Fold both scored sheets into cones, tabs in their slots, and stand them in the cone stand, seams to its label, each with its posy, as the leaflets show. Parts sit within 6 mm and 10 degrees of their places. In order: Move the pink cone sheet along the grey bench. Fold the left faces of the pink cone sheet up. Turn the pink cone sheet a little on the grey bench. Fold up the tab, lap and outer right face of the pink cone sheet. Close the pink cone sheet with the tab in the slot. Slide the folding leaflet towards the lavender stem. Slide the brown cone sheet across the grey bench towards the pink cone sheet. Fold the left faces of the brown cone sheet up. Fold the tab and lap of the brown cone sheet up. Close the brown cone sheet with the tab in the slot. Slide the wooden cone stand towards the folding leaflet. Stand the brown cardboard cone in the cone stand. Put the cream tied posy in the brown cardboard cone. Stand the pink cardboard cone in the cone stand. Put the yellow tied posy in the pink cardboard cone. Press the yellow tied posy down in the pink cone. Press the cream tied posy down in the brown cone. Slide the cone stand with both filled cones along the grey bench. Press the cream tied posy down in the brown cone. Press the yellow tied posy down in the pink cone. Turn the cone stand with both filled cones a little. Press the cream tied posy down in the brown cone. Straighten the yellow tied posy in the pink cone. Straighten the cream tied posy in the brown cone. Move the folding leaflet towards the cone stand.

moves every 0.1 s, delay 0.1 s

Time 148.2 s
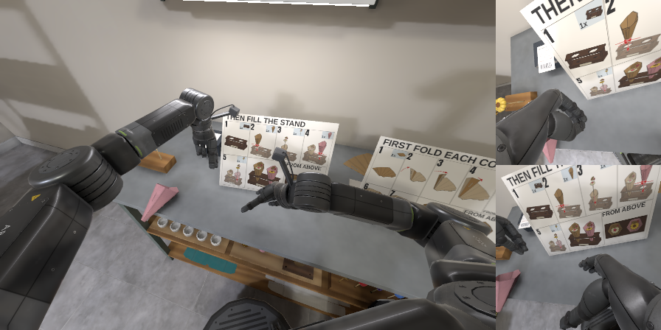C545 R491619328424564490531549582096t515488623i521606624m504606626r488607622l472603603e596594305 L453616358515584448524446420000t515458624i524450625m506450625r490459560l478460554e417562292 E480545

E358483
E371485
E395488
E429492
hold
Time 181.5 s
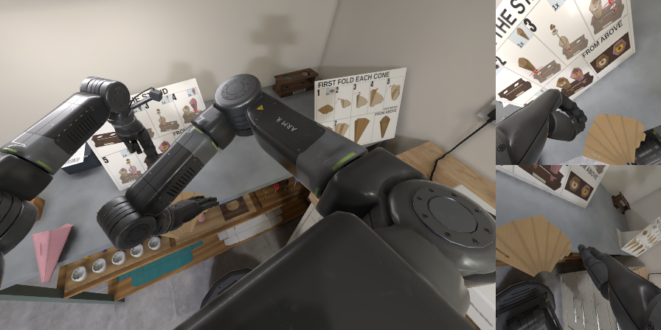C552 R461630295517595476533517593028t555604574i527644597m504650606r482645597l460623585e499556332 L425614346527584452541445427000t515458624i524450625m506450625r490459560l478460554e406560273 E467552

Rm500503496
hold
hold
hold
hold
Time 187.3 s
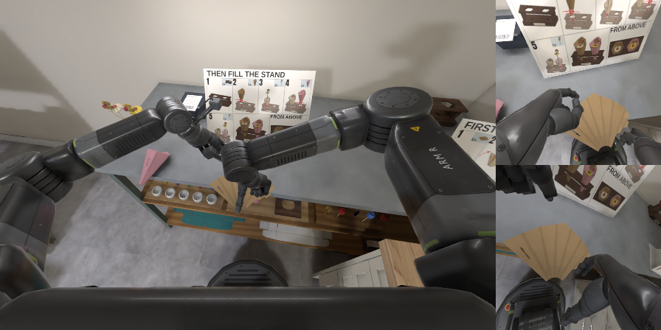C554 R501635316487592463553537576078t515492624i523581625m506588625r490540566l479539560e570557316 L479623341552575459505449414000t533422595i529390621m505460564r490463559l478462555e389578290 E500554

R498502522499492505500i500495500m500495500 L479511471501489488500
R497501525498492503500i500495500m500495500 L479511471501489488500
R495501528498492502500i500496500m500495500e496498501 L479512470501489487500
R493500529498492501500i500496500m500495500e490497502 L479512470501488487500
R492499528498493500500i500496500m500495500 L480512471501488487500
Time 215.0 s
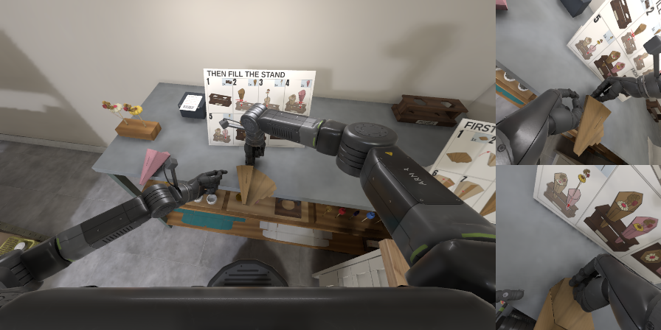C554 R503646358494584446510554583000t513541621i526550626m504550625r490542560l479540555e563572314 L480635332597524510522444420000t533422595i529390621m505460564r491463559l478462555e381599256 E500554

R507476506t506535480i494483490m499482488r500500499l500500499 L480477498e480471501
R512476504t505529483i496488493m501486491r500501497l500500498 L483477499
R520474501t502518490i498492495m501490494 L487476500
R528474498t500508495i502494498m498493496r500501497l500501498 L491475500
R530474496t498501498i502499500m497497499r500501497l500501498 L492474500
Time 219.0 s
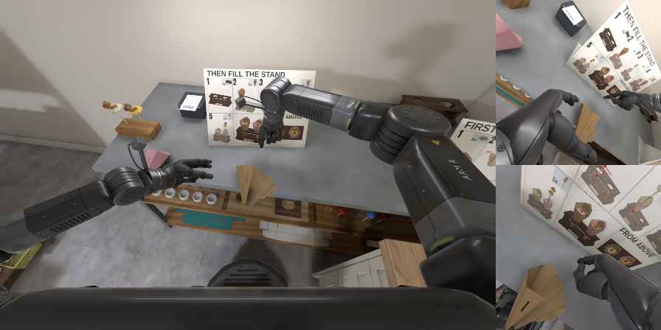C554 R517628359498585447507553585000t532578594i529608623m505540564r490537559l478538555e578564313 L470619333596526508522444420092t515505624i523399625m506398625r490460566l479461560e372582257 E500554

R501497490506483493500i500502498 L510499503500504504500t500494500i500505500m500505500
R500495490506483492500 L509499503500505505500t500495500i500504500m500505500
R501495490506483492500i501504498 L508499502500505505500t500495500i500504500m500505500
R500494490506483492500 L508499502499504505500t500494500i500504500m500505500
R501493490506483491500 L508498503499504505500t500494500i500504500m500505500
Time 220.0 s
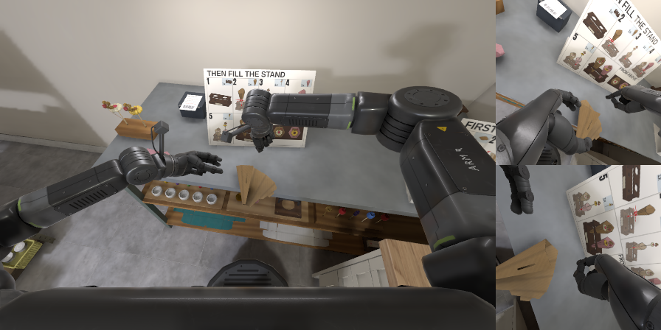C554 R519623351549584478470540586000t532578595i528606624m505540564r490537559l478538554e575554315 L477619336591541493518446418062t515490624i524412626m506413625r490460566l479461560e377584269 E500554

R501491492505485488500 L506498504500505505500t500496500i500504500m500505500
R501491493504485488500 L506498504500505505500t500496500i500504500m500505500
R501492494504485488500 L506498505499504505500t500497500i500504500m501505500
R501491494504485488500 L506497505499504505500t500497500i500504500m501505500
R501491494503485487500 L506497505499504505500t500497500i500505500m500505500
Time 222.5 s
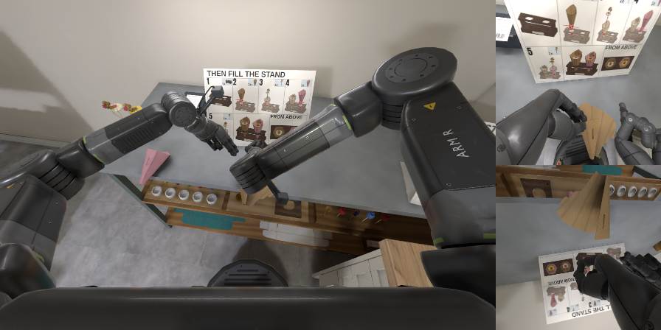C554 R523608349557500582460587528000t532578595i528606624m505540564r490537559l478538554e567544317 L490618350558571459505447415000t515460625i524450626m506449626r490460566l479461560e401578300 E500554

R505500495502487486500e513519499 L513500503501504505500t503475488i496512494m499512493r500500497l500500498e510497508
R504501494503487486500e509513499 L514501503501504505500t503474487i496513494m499512493l501500497e516500511
R504500493503487485500e502502500 L514499502501504505500t503483493i498508496m501507496r500500497e518498512
R503502492503486485500e502502500 L515499502501504505500t502495498i502505498m503501500r500500497l501499497e519496512
R503503491503487485500e504508499 L515500501501504505500t501502500i504502499m502498501r500500497
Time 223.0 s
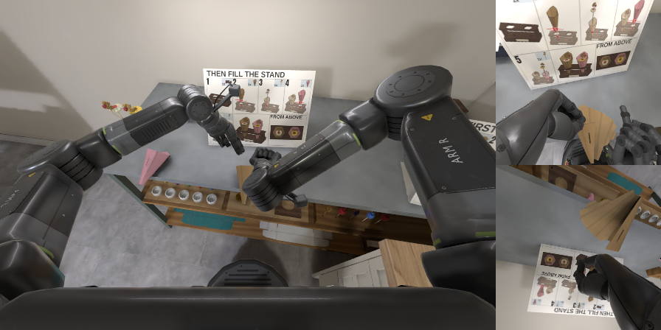C554 R524608347534485593477594524000t532578595i528606624m505540564r490537559l478538554e570549316 L496618352548576456503449414000t515456623i523449625m505452624r490460562l479461556e409576306 E500554

R505504490503487485500 L516500501501504505500i501501500m500499501r500500497l500500498
R505505488503487485500e501502500 L517501500501504505500r499499498l500499498
R505505487503488485500e504508499 L517501500500504505500
R504506485503488485500e512515498 L517502498500504505500r500499500l500499500
R505507485502488485500e516520495 L517502498501504505500t500499500r500499501l500500501
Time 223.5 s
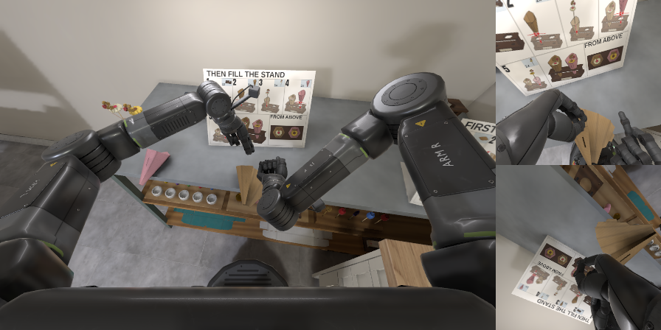C554 R525611341507475597497597525000t532578595i528606624m505540564r490537559l478538554e573553315 L504620352538580454501449414000t515458623i524449626m505451625r490459559l479459553e419575311 E500554

R505509483502488485500e518520495 L517502497501504505500
R505510482501487485500e517519493 L517503497500504505500i499502499
R504511481501487485500e518518493 L517504496500504505500
R504512480501487485500e519519491 L517504495500504505500
R504514478500487485500e519521489 L516505493500504505500
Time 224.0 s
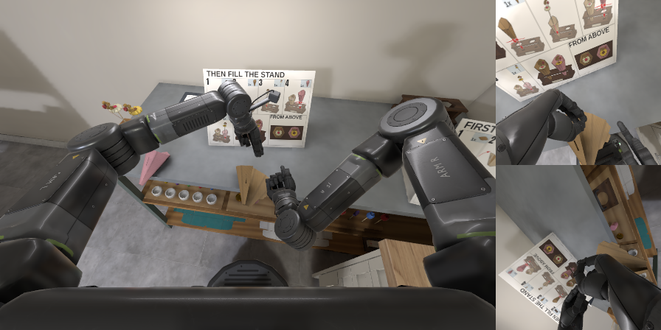C554 R526617332479475595516595528000t532578595i528606624m505540564r490537559l478538554e582563312 L512622351527583451499450414000t515458623i524450625m505451625r490459560l478459554e429573314 E500554

R504514478500487485500e519518489 L516506492500504505500
R503515478500487485500e519518488 L515507492500505505500
R502515479500487486500e519516487 L514507492500505504500
R501517480500486486500e520515486 L513507491499504504500
R500518480500486486500e520515485 L511508491499504504500
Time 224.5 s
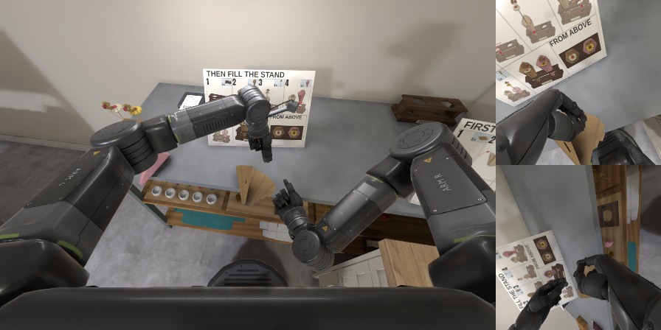C554 R526625322452485586533588533000t532578595i528606624m505540564r490537559l478538554e591572305 L519626347517584449497449414000t515458623i524449625m505451625r490459560l478459554e438573315 E500554

R499518481499486486500e520512485 L510509491499504504500
R498517483499485486500e520509484 L508509491500504504500
R498514486500487489500e518507486 L506507492500503503500
R499508492501492494500
hold
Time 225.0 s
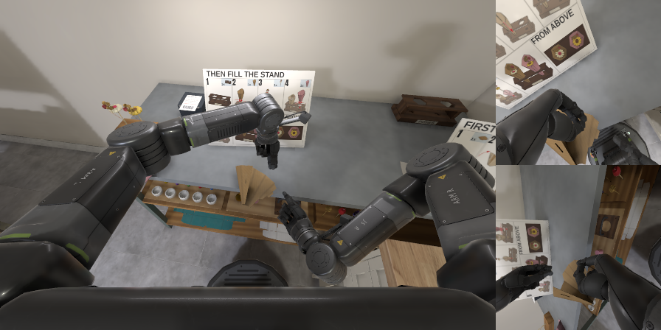C554 R524634314433497574541581541000t532578595i528606624m505540564r490537559l478538554e599577299 L522630344509585448495448415000t515458623i524449625m505451625r490459560l478459554e444574315 E500554

hold
hold
hold
R499499499
R497499499 L498499499
hold
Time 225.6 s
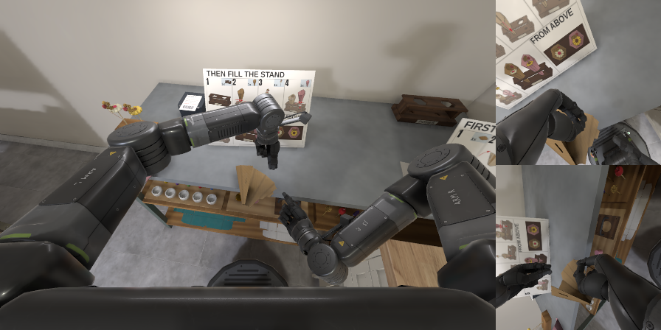C554 R524634314432497574541581541000t532578595i528606624m505540564r490537559l478538554e599577299 L523630344509585448495448415000t515458623i524449625m505451625r490459560l478459554e444574315 E500554

R497499499
hold
hold
hold
R499506494500494495500e508502493 L501503496500502501500
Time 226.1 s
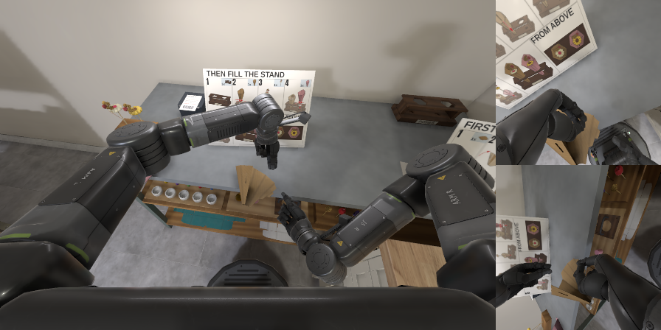C554 R524634314432497574541581541000t532578595i528606624m505540564r490537559l478538554e599577299 L522630344509585448495448415000t515458623i524449625m505451625r490459560l478459554e443574315 E500554

R498513489501488490500e515504487 L502507494499503503500
R498516488501485487500e517505484 L503509492499503504500
R497515488502484487500e518504484 L502508493500503503500
R497514490503484488500e518503483 L500507494500503503500
R496514491504484489500e516503484 L499506495500503503500
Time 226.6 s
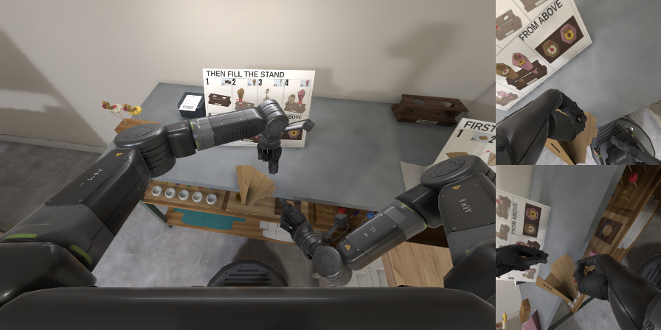C554 R522642308417510555545571554000t532578595i528606624m505540564r490537559l478538554e606579292 L523634341502585447493447416000t515458623i524449625m505451625r490459560l478459554e447575315 E500554

R495513493505484489500e514502485 L500506495500503503500m501501500
R495512494505484489500e513502485 L500506495499503503500
R495510497506484490500e512501486 L500504496499503502500
R495509498506485491500e511502487 L499505496500503502500m500500499
R496505499505490494500e507501492
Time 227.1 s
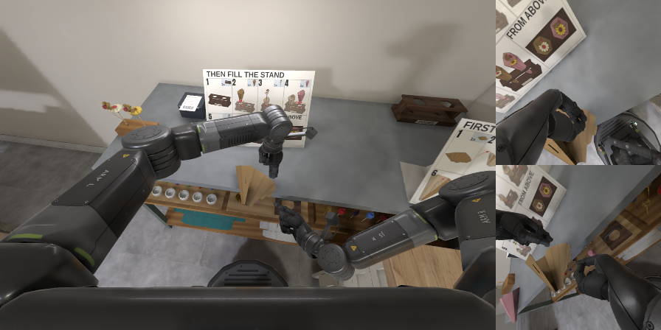C554 R519649306408522532539558571000t532578595i528606624m505540564r490537559l478538554e612581284 L523638339495584446491446416000t516458623i524449625m506451625r490459560l478459554e449576314 E500554

hold
hold
hold
R497501504 L499512496
R494503509e497505500 L500524493
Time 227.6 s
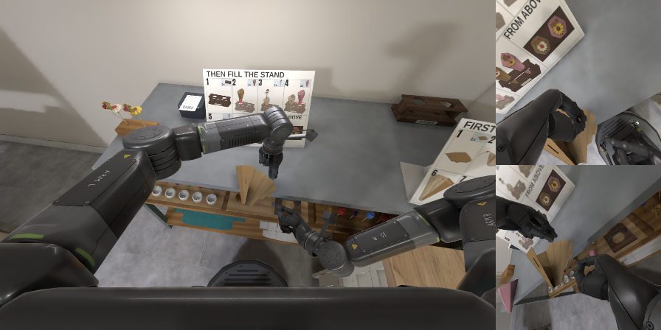C554 R519650306407523530538556574000t532578595i528606624m505540564r490537559l478538554e613581284 L523640339494584446491446416000t516458623i524449625m506451624r490459560l478459554e450577314 E500554

R492503511e497506500 L500528493
R491502510e496506501 L499523495
R491501510e495504503 L498519497
R492499508 L499516498500500500500
R495496505 L499510499t500499499
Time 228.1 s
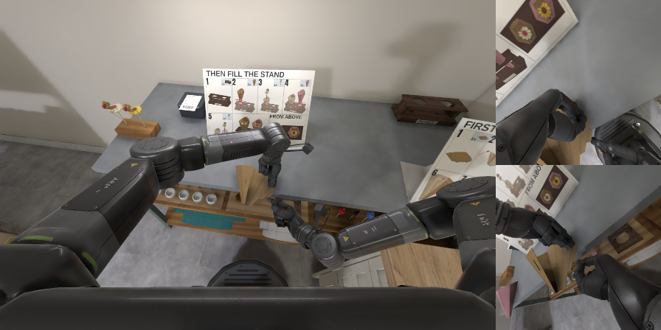C554 R515651311407523530538556574000t532578595i528606624m505540564r490537559l478538554e611583285 L523650337495584446491446416000t515460624i523453624m506453623r490459560l478459554e451582312 E500554

R497492502 Lm500498501
R499491500
R500491499 Lt500497499
R500491500i502504497 Li501496502m500496502
R499491501i503504497
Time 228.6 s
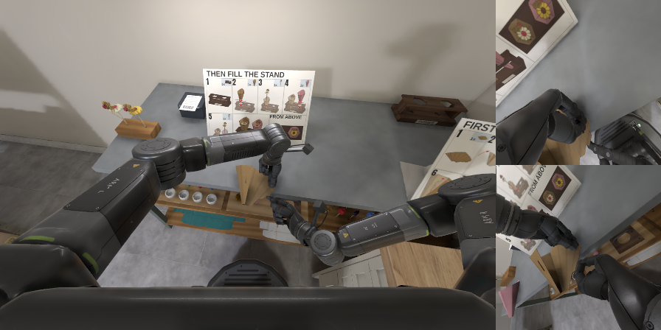C554 R515647312407523530538556574000t532578595i526607624m505540564r490537559l478538554e612581286 L524651338494584447491446416000t514462623i522455623m506455623r490459560l478459554e452582312 E500554

R497492504i503504496
R494493506i504504496
R493496507i503503496 Lt500497498i502495501
R494499506i502503496 Lm500495502
R496503505i501501497 Lt500498499i502494502
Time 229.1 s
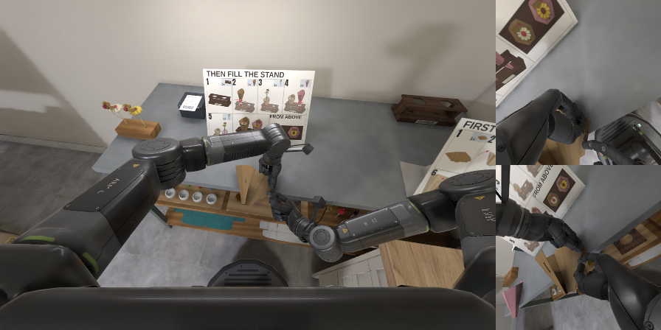C554 R513645315407523530538556574000t532578595i530611619m505540564r490537559l478538554e611580287 L524651338494584447491446416000t514462623i523454623m505455622r490459560l478459554e452582312 E500554

R497505502i500501499
hold
Ri499501501
R500494499i498500501 Lt500498499i502494502
R501488497
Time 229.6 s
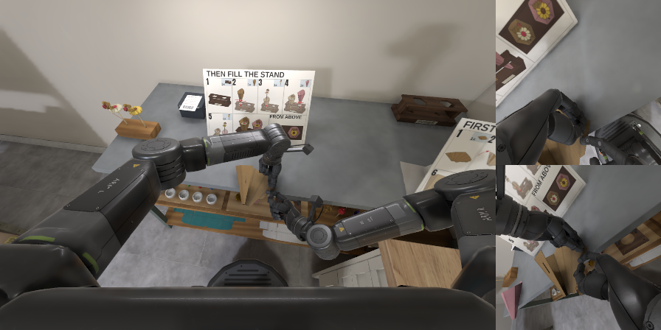C554 R513646315407523530538556574000t532578595i530612619m505540564r490537559l478538554e610581288 L524651338494584447491446416000t514462623i523454623m505455622r490459560l478459554e452582312 E500554

R505489492i498497502 Lm499494503
R509495488i499496503 L497505496
R510506486i500497502 L497498497
R508514488i500501501 L495490500
R503519494e502515487 L487489512
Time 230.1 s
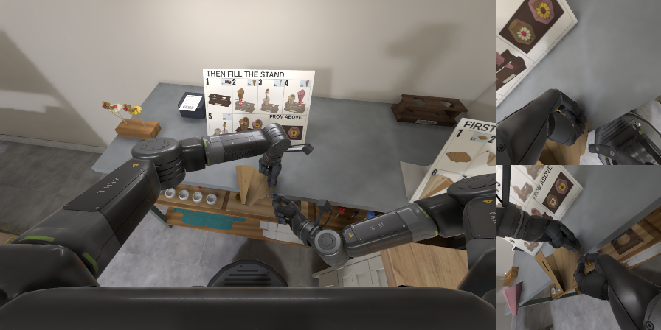C554 R516646310407523530538556574000t532578595i529609622m505540564r490537559l478538554e613581283 L523649337494584446491446416000t514461622i524450625m504450625r490459560l478459554e451581312 E500554

R497518500i500501500 L479493524t501492498i500502500m500502499r500500501l500501501
R491513504 L481501520t503476490i497511495m500511494
R487505506 L492507507t500505502i500499501m501499501r500501506l501501505
R489500506 L499511500t499508503
R493498505 L500510499t499509503
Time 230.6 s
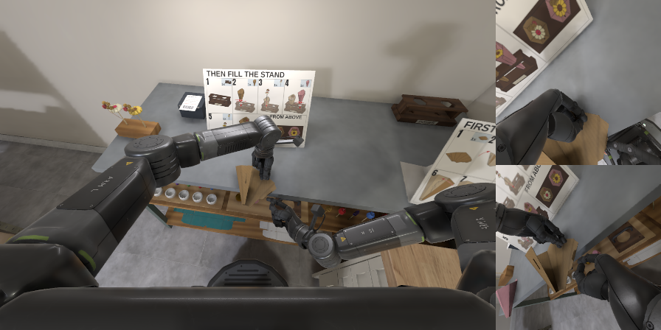C554 R513652312407523530538556574000t532578595i529610622m505540564r490537559l478538554e611586283 L518650344494584446491446417000t514458622i524452625m504451625r490460565l479461559e449581312 E500554

R495496504 L499509498l500500501
R495496503 L498508497
R496494502 Lt500502501
R498493501 Lt500502501i502493502
R500492500 Lm501495502
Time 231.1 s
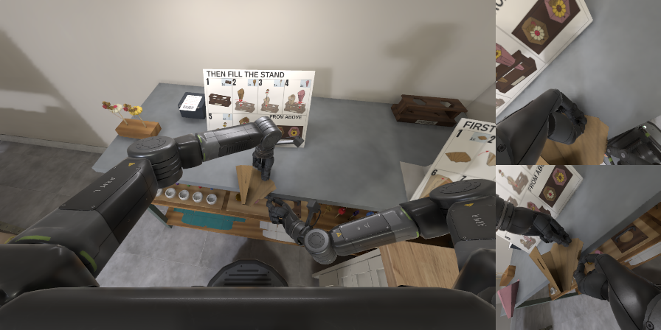C554 R512649313407523530538556574000t532578595i528610621m505540564r490537559l478538554e610585285 L518651345495584447491446416000t514461623i523454624m505454624r490460566l479461560e450581313 E500554

R500493500 Lt500503499i502495501m500496501
R500493500 Lm500496501r500500497l500500498
R500493500
R501492502i502499500 Lt500501500r500500497l501500497
R502492505 Lr500500497
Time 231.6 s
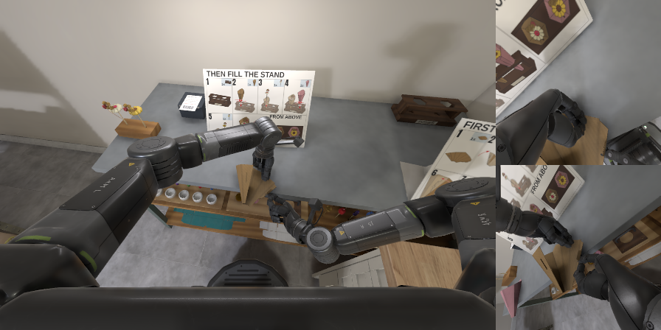C554 R512647313407523529538556574000t532578595i527610621m505540564r490537559l478538554e611583285 L518651345495584447491446416000t514463622i523455623m505456622r490460563l479461557e450581312 E500554

R503492508i503499500 Lr500499498l500499498
R504493510 Lr500499498
R503493512i504502499
R502494514i505502499
R501494515
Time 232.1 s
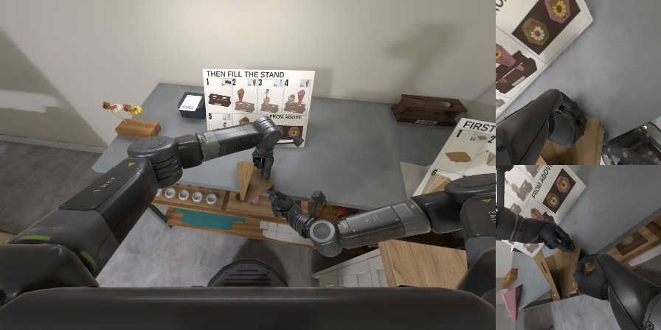C554 R514644318407523530538557573000t532578595i527609621m505540564r490537559l478538554e612580286 L517651346494584447491446416000t514464622i523455623m505455622r490459561l478460555e449581313 E500554

R500497513i505502499
R500499507 Li501496502
hold
R500499498
R502499494i500501500
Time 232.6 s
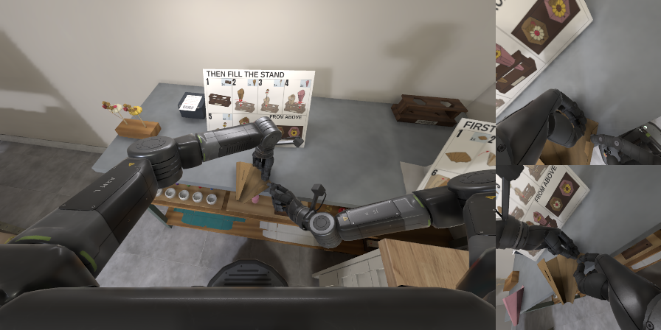C554 R515643321407523530538556574000t532578595i532610621m505540564r490537559l478538554e613578286 L518651345494584447491446416000t514464622i523454623m505455622r490459561l478460555e449581312 E500554

R505502487 Li501496502m501495503
R507504483i499500501
R505503488i498500501 Li501496502m501496503
Ri498499500
R499499499i498499500 Lt500498500
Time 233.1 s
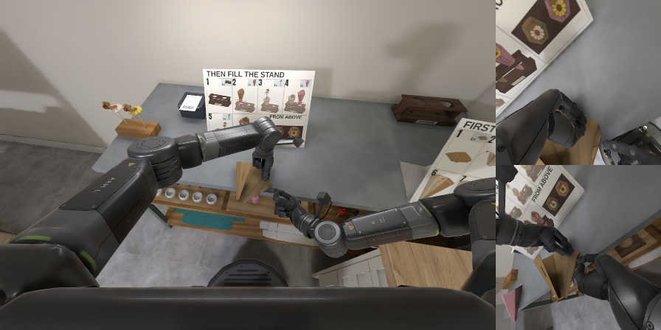C554 R517644316407523530538556574000t532578595i530610622m505540564r490537559l478538554e615579283 L518651345494584447491446416000t514465622i522455623m506456622r490459561l478460555e449581313 E500554

Li501496502
hold
R495501498500503500500 L498503495
R488503495500508500500 L498499495t500498500
R481504492500512500500 L498495496
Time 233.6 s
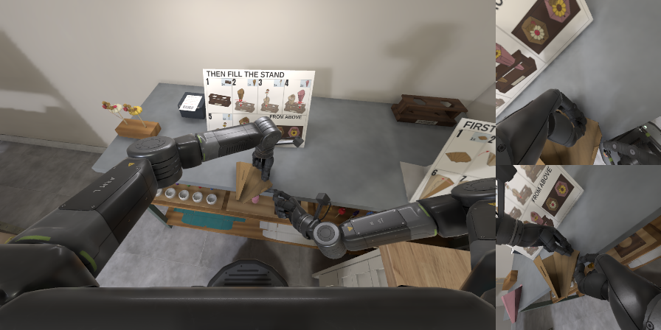C554 R515645316409523534541556572000t532578595i529610621m505540564r490537559l478538554e612582283 L517650345494584446491446416000t514464623i523454624m506454624r490459561l478460555e449581312 E500554

R479503490500513500500 L499491497i501498501m500498501
R483505492500511500500 L495490503500503500500t500492498i499502499m500503499
R489508495 L488493512500508500500t502476490i497511494m499510493
R494510499 L483497520500512500500t505464480i495518490m498517488r500499498l500500498e498491503
R496510500 L481498523500513500500t504472485i496513493m498513491r500500497l501499498
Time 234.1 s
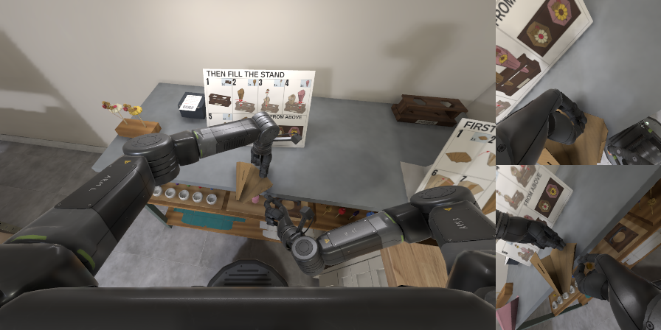C554 R509649313415523547551556565000t532578595i529610621m505540564r490537559l478538554e603593285 L514648349489584447483446418000t514457621i524454624m505454623r490459560l478460555e448579313 E500554

R491509500 L484501518500510500500t503482491i497508496m499509495r500499497l501499498
R482506499 L491506508t501491496i499506498m499504498r499499497l500499498
R480503500 L497510501t500499499i500502500m498500500l500500498
R485500502 L499512499t499506501i499497501m498497501r500499498l500499498
R492498504e492499508 L500509499i500498501r500499499
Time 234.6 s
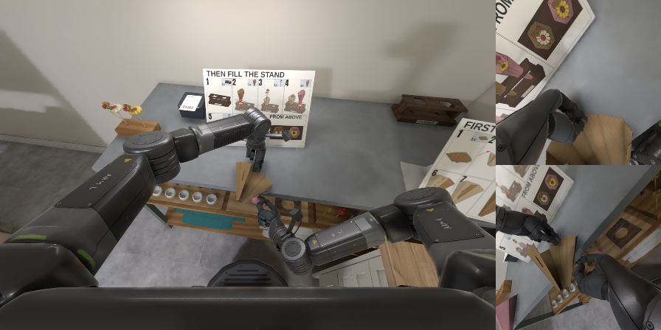C554 R502652314415523546551556566000t532578595i529610621m505540564r490537559l478538554e597597287 L510650354485584448476446420000t514460622i523454624m505454623r490457556l478459551e449579313 E500554

R493496504e494497508 L498508498t500503500m500496502r500500502l500500501
R494494504 Li502495502r500501503l501501502
R496493503 Lt500501500r500501503l501501503
R498492501 Li502494502m500494503r500501502l501501502
R500490500 Lt500501500
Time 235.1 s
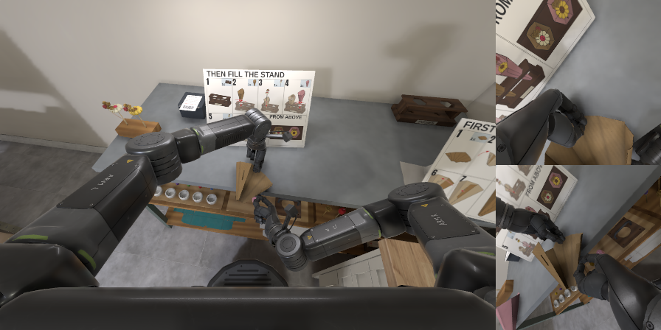C554 R500649316415523546551556565000t532578595i528610621m505540564r490537559l478538554e595596290 L510651355485584448476446419000t514463621i523456623m505455623r490458559l479459554e450579314 E500554

R501488502 Lr500500501
R502488505 Li502493502r500500501l500500501
R503488509i501499500
R504489513
R504489517i502500500 Li503493503
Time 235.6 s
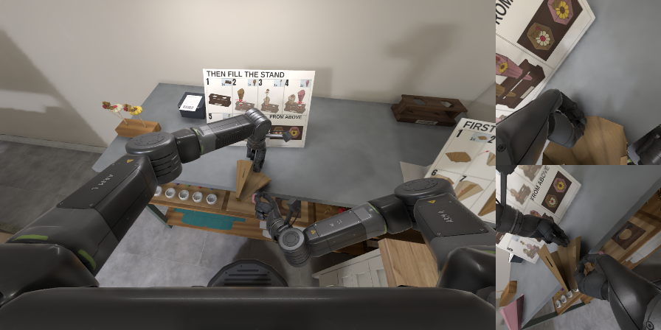C554 R502644319415523546551556565000t532578595i527609622m505540564r490537559l478538554e598592291 L510651355485584449476446419000t514463621i523455623m505455623r490458560l479460555e450579314 E500554

R503490520
R502492517i503501500
Lt500501500m499493503
R501503492
R504512473 Lt500501500
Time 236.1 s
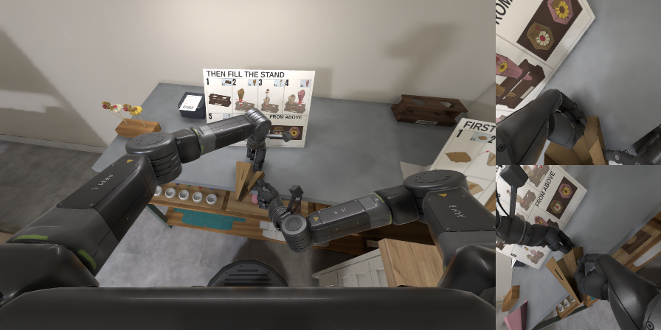C554 R503641324415523547551556565000t532578595i530610621m505540564r490537559l478538554e600589292 L510651355484584449476446419000t514463621i523455623m505456622r490458560l478460555e450579313 E500554

R514514476 L497501497
R528508502i499500500 L497493496
R532500521 L494489501
R527496518 L488490510t501493499i500501500m500501500
R515496507 L483495510t503477491i496511495m500511494
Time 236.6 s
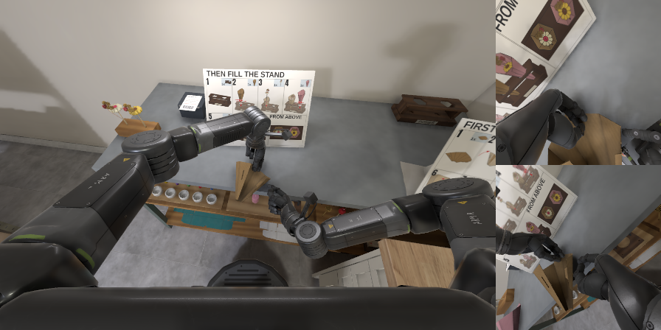C554 R515645324415523547551556565000t532578595i529610621m505540564r490537559l478538554e609585286 L508648356484584448476446420000t514462621i525450625m504449625r490458560l479460555e448578314 E500554

R505497501 L482499502t505465481i494518490m499518488r500500499l500500499
L486502496t505472484i495515492m501513491r500499497l500499498
L492505495t503485492i497510495m501507495
L497508497500501500500t498516505i503497502m500493504r500502507l501502506
L500511498t497512504i502497501r500502508
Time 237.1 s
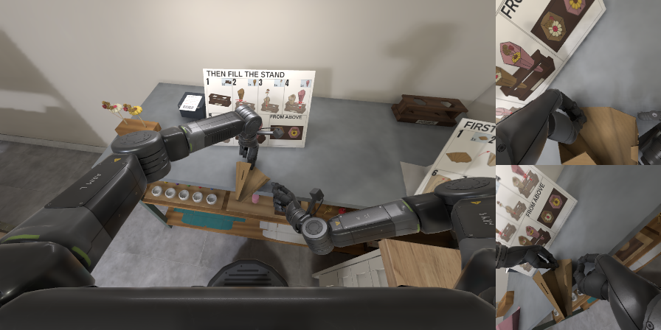C554 R516644324415523546551556565000t532578595i529610621m505540564r490537559l478538554e610584285 L503650356484584448476446420000t517453618i526452625m507454623r490459560l479460555e443579313 E500554

L500510498t495512504i500495502m498493504
Lt497510503i502493502
Lt498510502i503491503m499493503
Lt498511502
Lt498511502i504490503
